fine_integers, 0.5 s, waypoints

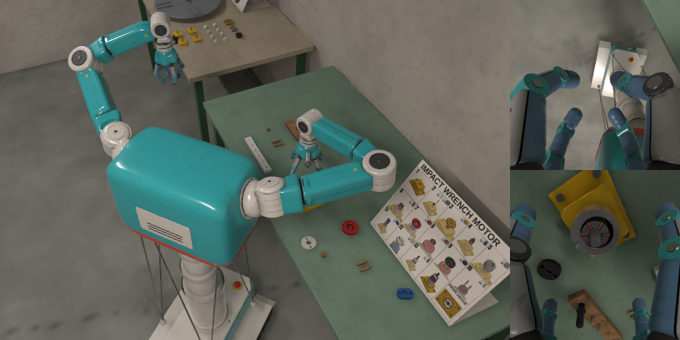R 357 -272 143, 0 0 -100, 42 91 0, 126, tips 0 -73 123, 73 0 123, 0 72 123, -73 0 123. L 401 299 331, 0 -1 -100, 82 -57 1, 43, tips 0 28 123, 28 0 123, 0 -28 123, -29 0 123. Base. Camera -716 -613 1329, 61 31 -73, 44 -90 -2
35687,-27174,14266,6788,30669,-23,12610,0,-7301,12296,7314,0,12295,0,7195,12328,-7257,0,12293,40132,29906,33133,27739,14578,-21,4313,0,2830,12313,2832,0,12303,0,-2823,12296,-2863,0,12346,0,0,0

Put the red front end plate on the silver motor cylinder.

36061,-26750,16247,5842,30876,-16,10445,0,-5806,12343,5720,0,12355,0,5695,12353,-5621,0,12339,40144,29908,33126,27740,14578,-21,4354,0,2850,12319,2865,0,12312,0,-2854,12304,-2915,0,12379,0,-1,-3
